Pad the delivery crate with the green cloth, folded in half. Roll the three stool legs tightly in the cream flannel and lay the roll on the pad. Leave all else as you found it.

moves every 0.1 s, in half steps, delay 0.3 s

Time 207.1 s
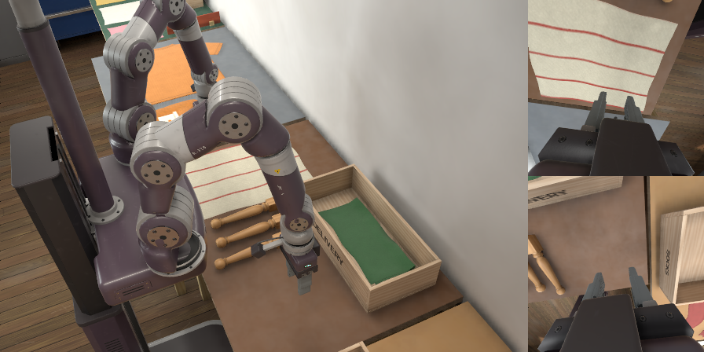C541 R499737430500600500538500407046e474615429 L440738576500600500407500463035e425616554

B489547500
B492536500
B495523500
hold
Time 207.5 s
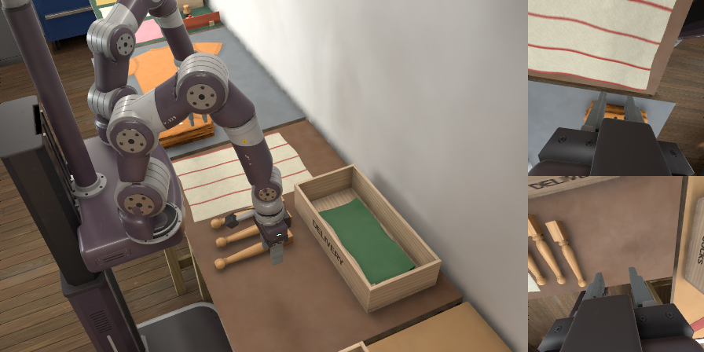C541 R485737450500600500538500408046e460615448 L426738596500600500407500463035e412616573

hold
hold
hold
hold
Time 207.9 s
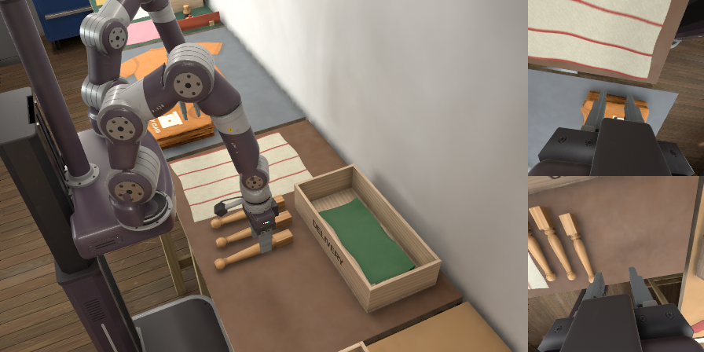C541 R482738455500600500538500408046e457615453 L423738601500600500407500463035e408616578

hold
hold
hold
R499502504
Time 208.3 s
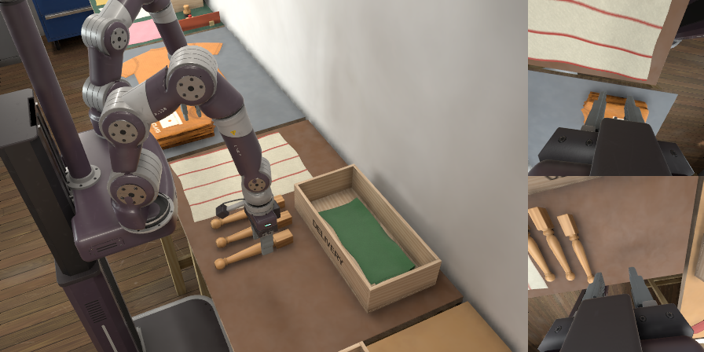C541 R482737455500600500538500408046e457615453 L423738601500600500407500463035e408616578

R493514545
R488528588
R486534611
R484536614
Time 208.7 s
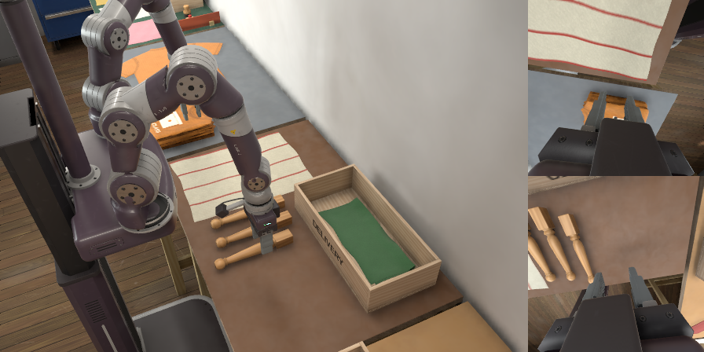C541 R482739458500600500538500407046e458616456 L423738600500600500407500463035e408616578

R485536613
R486536611
R483534612504500500500
R483534612
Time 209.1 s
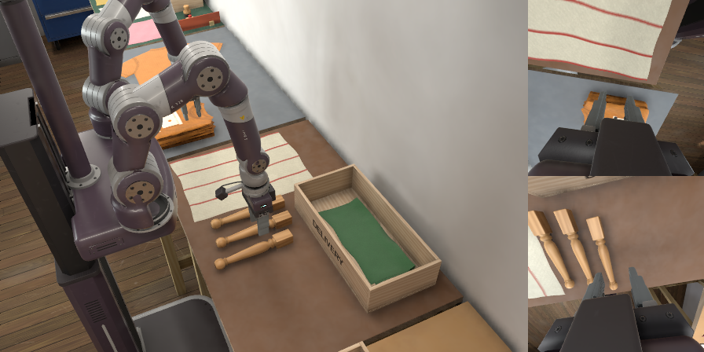C541 R479747482500600498538498407046e460623473 L423738601500600500407500463035e408616578

R485534613
R487536613
R485536613
R486532604
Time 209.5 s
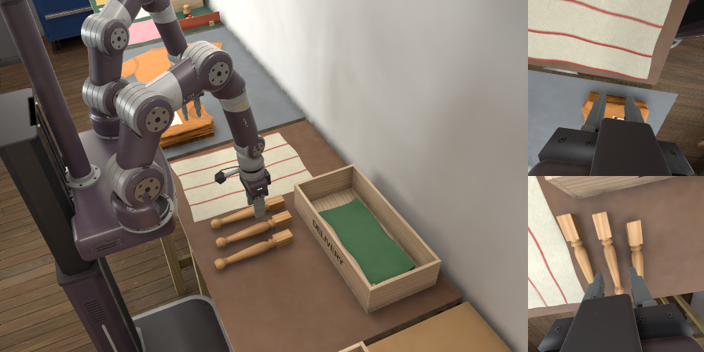C541 R476755506500600498538499407046e459631491 L423738601500600500407500463035e408616578

R489518565
R496506522
hold
hold
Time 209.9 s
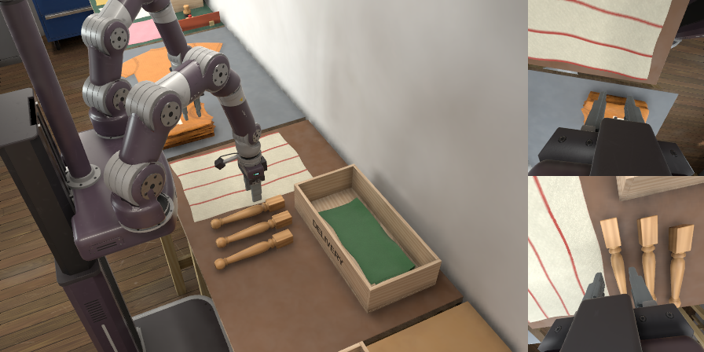C541 R473762526500600498538499408046e456640503 L423738601500600500407500463035e408616578

hold
hold
hold
R501498498
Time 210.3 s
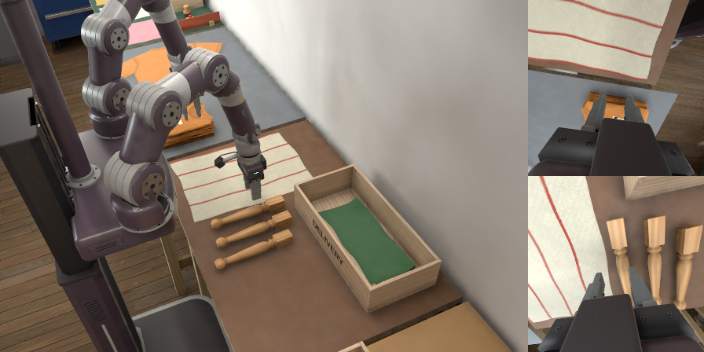C541 R474762527500600500538500407046e456641503 L423738600500600500407500463035e408616578

hold
hold
hold
R506524485
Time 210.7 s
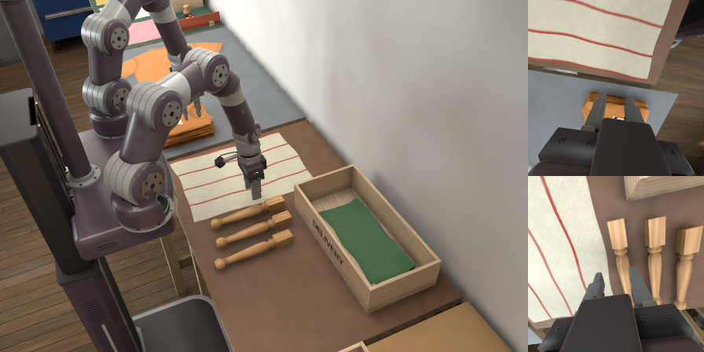C541 R474762527500600500538500407046e456641503 L423738601500600500407500463035e408616578

R510548474500498500500
R510556474
R507550481
R502544490
R499538497
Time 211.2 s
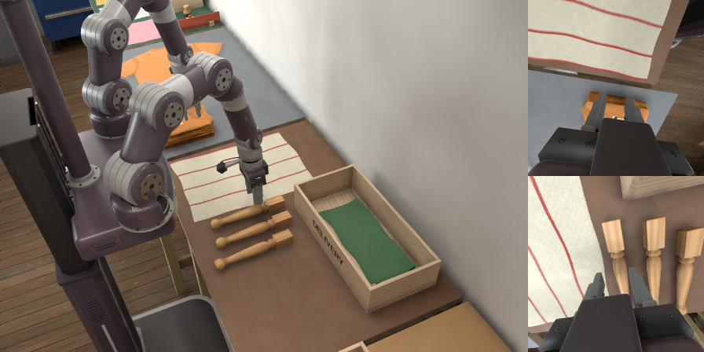C541 R475768524500600500539500408046e460647503 L423738601500600500407500463035e408616578

R498524499
hold
hold
R499498497501500498460
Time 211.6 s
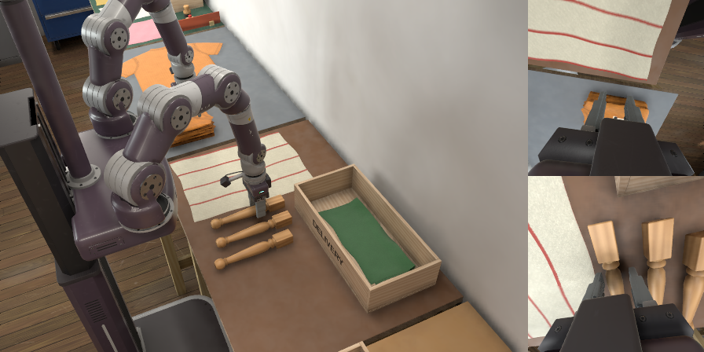C541 R476778522500600499539500408046e462654505 L423738601500600500407500463035e408616578

R499498497500500500460
R499498497502500501469
hold
R499498497500500500500
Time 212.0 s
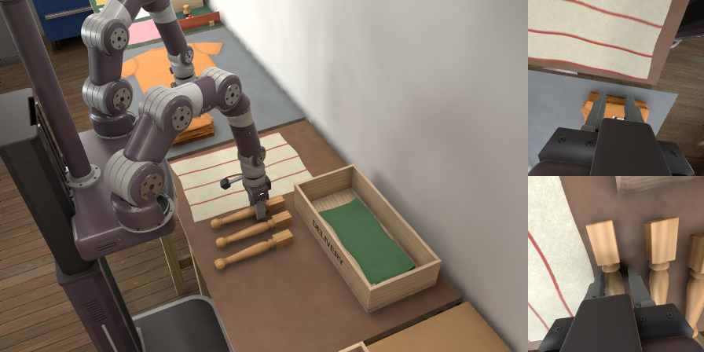C541 R476778522500600500539500408030e461654505 L423738601500600500407500463035e408616578

hold
hold
R500488496
R499478491
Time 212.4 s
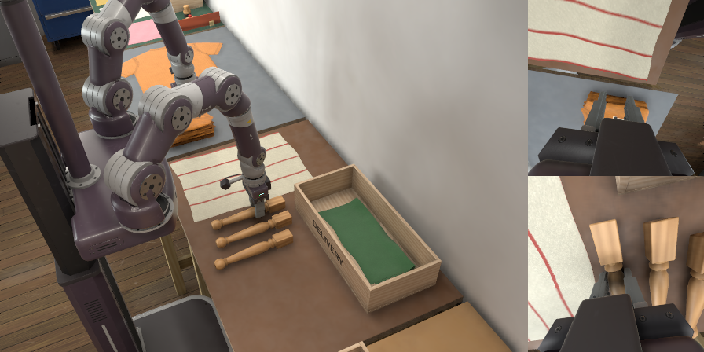C541 R476778522500600500539500408029e462654505 L423738601500600500407500463035e408616578

R498482478
R499492465500498500500
R500502463
R499510471
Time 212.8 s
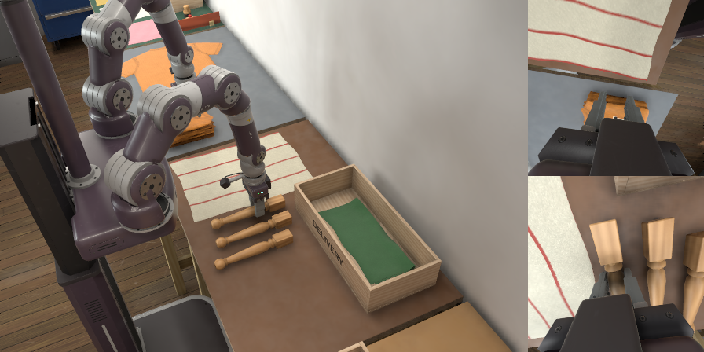C541 R476776521500600500539500408029e462651503 L423738601500600500407500463035e408616578

R498514484
R499510493
R499504497
hold
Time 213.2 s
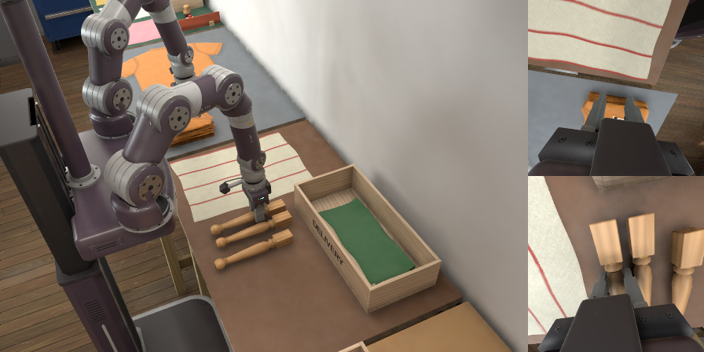C541 R476777515500600500540500408029e463652501 L423738600500600500407500463035e408616578

hold
R499500497500500500510
R499498497500500500504
hold
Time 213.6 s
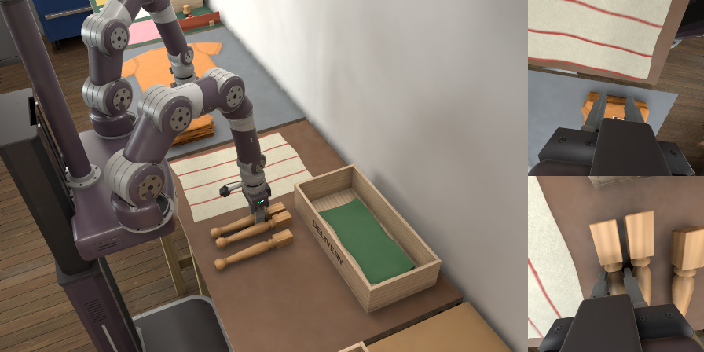C541 R476778514500600500540500408029e464653501 L423738601500600500407500463035e408616578

hold
hold
hold
R501496498
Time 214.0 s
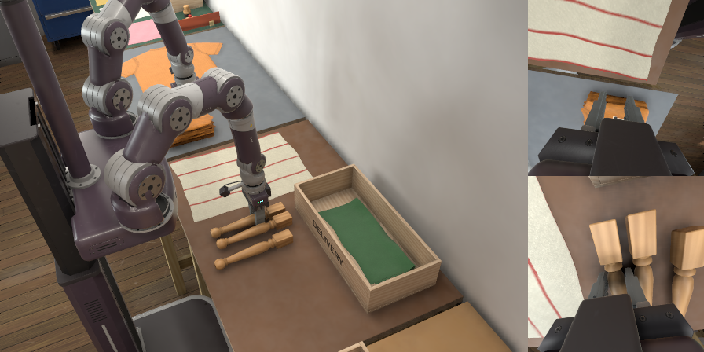C541 R476778514500600500540500408033e464653501 L423738601500600500407500463035e408616578

R501486498
R499474497500500500512
R499466493
R502464490500500500524
R505474483
R507488477500500500519
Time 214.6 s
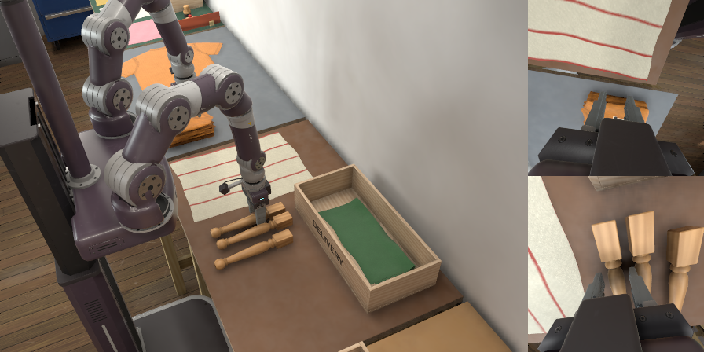C541 R476774514500600500540500408045e463649500 L423738601500600500407500463035e408616578

R509500478
R507506481
R503520488
R500532494500500500496
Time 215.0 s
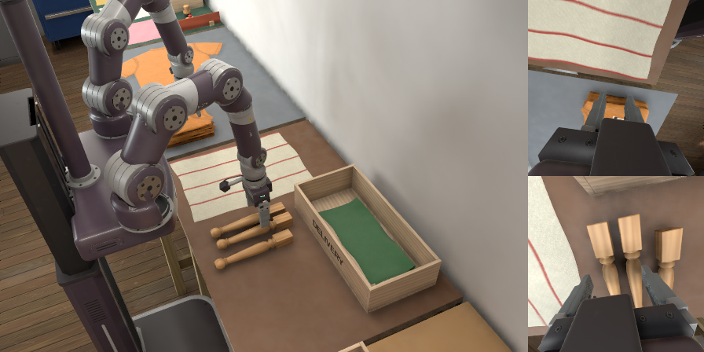C541 R477771510500600500540500408089e464645497 L423738601500600500407500463035e408616578

R501530498
R499522497500500500490
R499512497
R499506497501500498490
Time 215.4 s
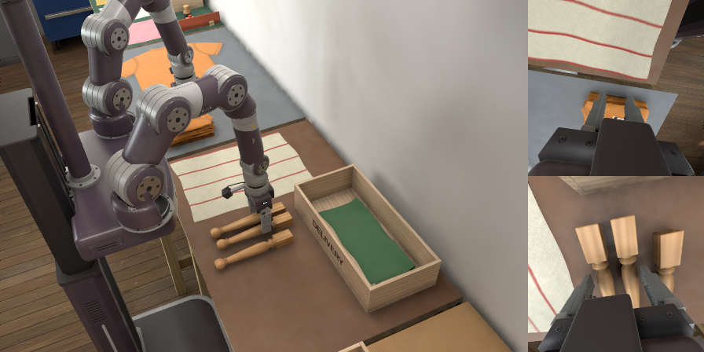C541 R478776509500600500540500408085e466651497 L423738601500600500407500463035e408616578

hold
R499500497500500500500
hold
R500500500500500500460
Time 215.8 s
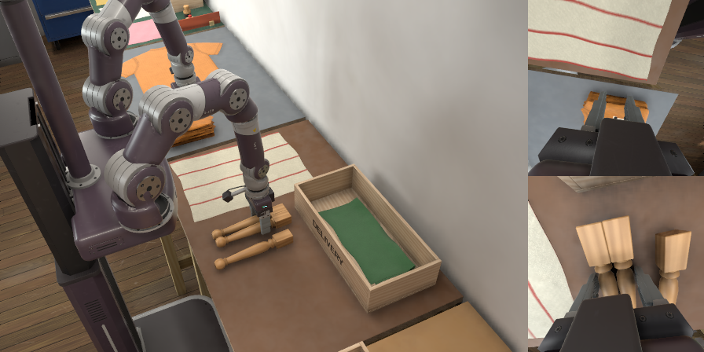C541 R478778509500600500540500408065e466652498 L423738601500600500407500463035e408616578

R498500499500500500460
R499500497502500501460
R499500497502500501460
R499500497500500500460
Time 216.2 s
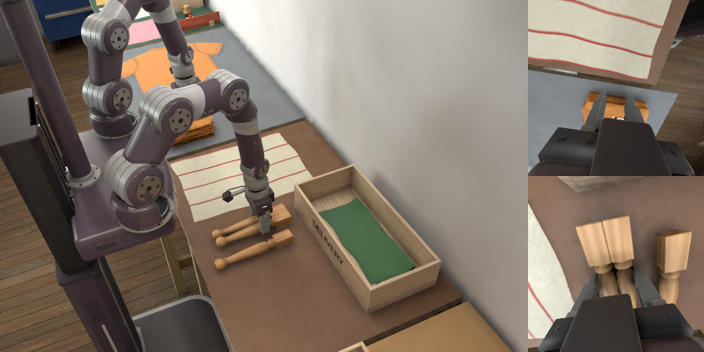C541 R478778509500600500540500408061e466653498 L423738601500600500407500463035e408616578

hold
hold
hold
hold
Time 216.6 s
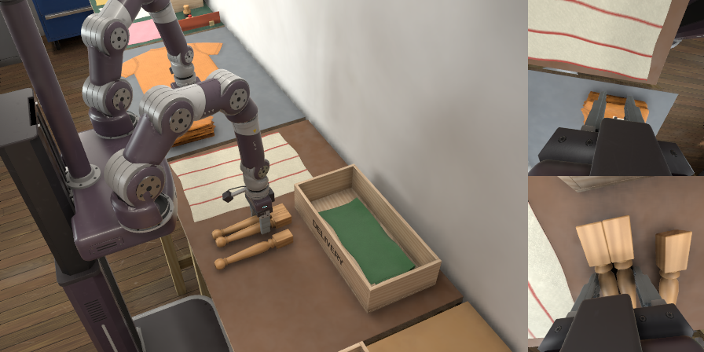C541 R478778509500600500540500408061e467653498 L423738601500600500407500463035e408616578

hold
hold
hold
hold
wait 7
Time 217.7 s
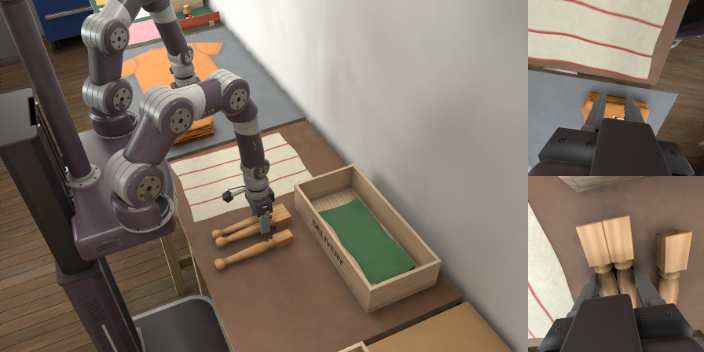C541 R478778509500600500540500408061e467653498 L423738601500600500407500463035e408616578

hold
hold
hold
hold
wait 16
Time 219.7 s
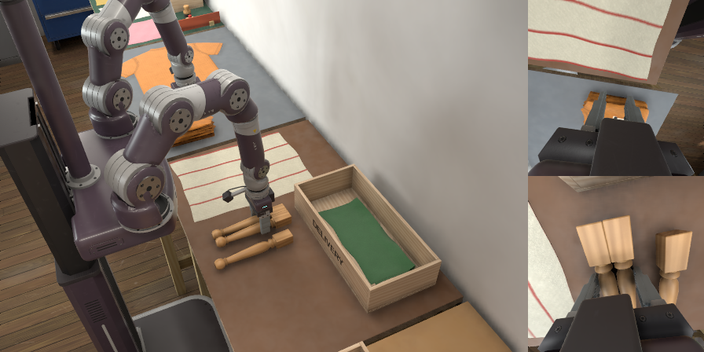C541 R478778509500600500540500408061e467653498 L423738601500600500407500463035e408616578

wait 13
R497470497
R494440498500502500500
R489432506500508500500
R485444516500518500500
R486466535500532500500
R487488553500544500500
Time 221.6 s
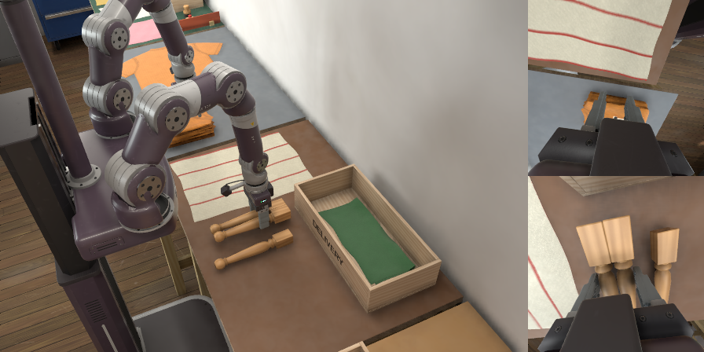C541 R477769509500600500537500407061e463644496 L423738601500600500407500463035e408616578

R490498563502550501500
R489500565502552501500
R487500564502552501500
R487498564502552501500
